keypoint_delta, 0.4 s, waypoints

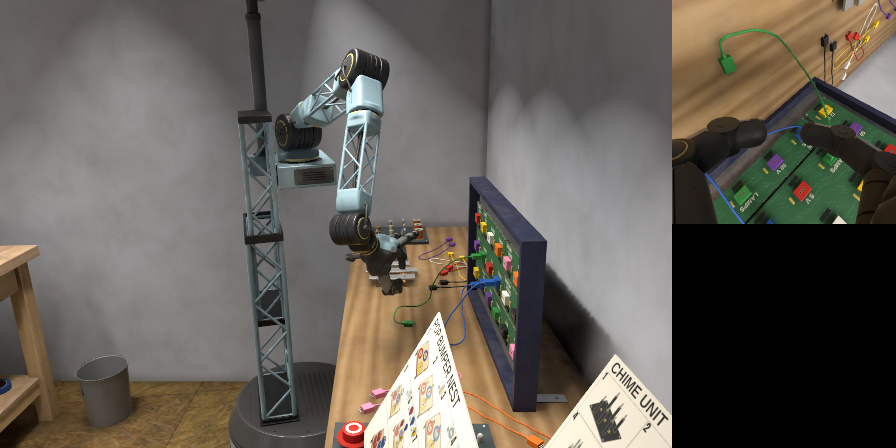R 162 578 1442, 52 68 52, 24 -70 67, 30, tips 0 -28 158, 30 125 157, 0 25 160, -30 125 157. Base. Camera 753, -1 28 96, 100 5 0

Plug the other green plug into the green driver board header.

R500571556480528429468567447t500499500i500500500m500500500r500500500 B500500500
